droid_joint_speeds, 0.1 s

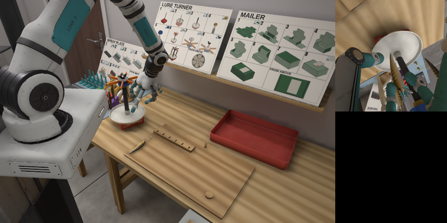R joints -60 40 106 37 42 -121, 225 492 1003, -37 17 -91, -80 44 41, 50, tips 0 -33 147, 111 -36 131, 20 27 147, -20 26 147, -110 -35 132. Torso joints 835. Base. Camera 420 -452 1561, -6 83 -56, 100 7 -1

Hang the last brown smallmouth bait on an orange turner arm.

[0.01, 0.01, -0.02, -0.01, 0.01, 0.00, 0.67, 0.000, 0.000, 0.000, 0.000, 0.000, 0.000, 0.000, 0.000, 0.000, 0.000, 0.000, 0.000, 0.006, -0.003, 0.009, 0.000, 0.000, 0.000, 0.00]
